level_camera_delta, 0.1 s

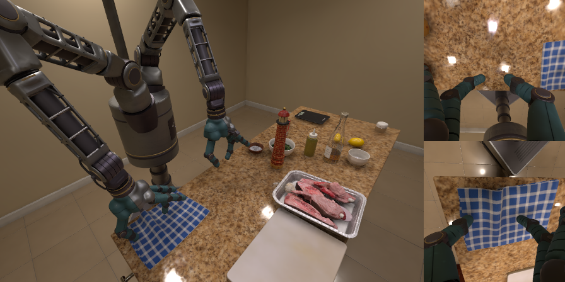R -305 724 535, 13 98 13, 70 -18 69, 121, tips 0 -74 232, 37 164 206, 0 75 235, -37 164 207. L 13 629 822, 7 100 -6, -71 1 -70, 50, tips 0 41 232, 37 -164 207, 0 -37 234, -37 -164 207. Camera 1679, -3 53 84, 100 6 0

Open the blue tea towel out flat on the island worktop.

R486505491502500498508t500492501i500500500m500500500r500500500 L500500500500500500499t500500500i500499499m500500500r500500499
